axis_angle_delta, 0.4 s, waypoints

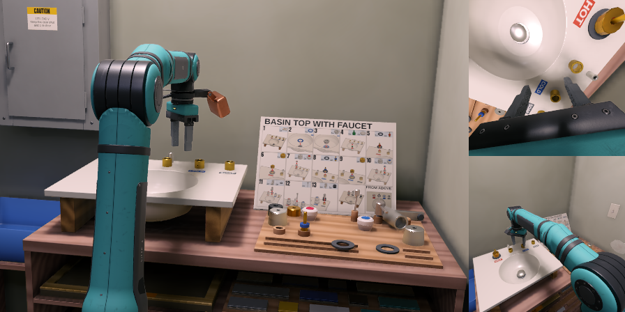R 728 -73 1020, 0 1 -100, 83 55 1, 66. Base. Camera -841 -192 1328, 98 -2 -21, -2 -100 3

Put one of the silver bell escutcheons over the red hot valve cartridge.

position: -7.3 -14.9 -2.8; rotation: -0.06 -0.01 1.00 10.4
